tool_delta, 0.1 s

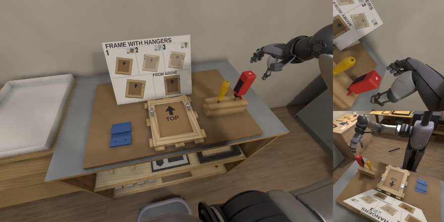R 329 282 414, 9 97 22, -17 -21 96, 68, tips 12 -1 104, 18 80 105, 4 80 105, -10 80 102. Base. Head -12 52. Camera 579, 0 79 62, 100 0 0

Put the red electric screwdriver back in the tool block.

R503477485484489500501t500500500i500500500m500501500r500500500 B500500500
